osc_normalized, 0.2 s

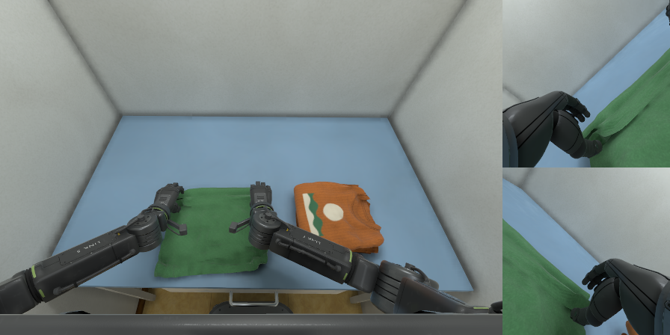R 463 -13 848, 35 1 -94, 94 3 35, 41, tips 12 13 104, 18 66 105, 3 66 105, -10 67 102, -23 68 91. L 458 234 847, 35 -2 -94, -94 4 -35, 41, tips 13 -13 105, 17 -66 106, 3 -66 105, -11 -67 102, -24 -69 92. Base. Head 0 54. Camera 125 1 1499, 58 0 -82, 0 -100 0

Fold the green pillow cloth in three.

[0.016, 0.026, 0.015, -0.016, 0.147, 0.037, -0.02, 0.000, 0.000, 0.000, 0.000, 0.000, 0.000, 0.000, 0.000, 0.000, 0.000, 0.000, 0.000, 0.000, 0.000, 0.000, 0.019, -0.025, 0.015, 0.015, 0.147, -0.034, -0.02, 0.000, 0.000, 0.000, 0.000, 0.000, 0.000, 0.000, 0.000, 0.000, 0.000, 0.000, 0.000, 0.000, 0.000, 0.000, 0.000, 0.000, 0.000, 0.000, 0.000]
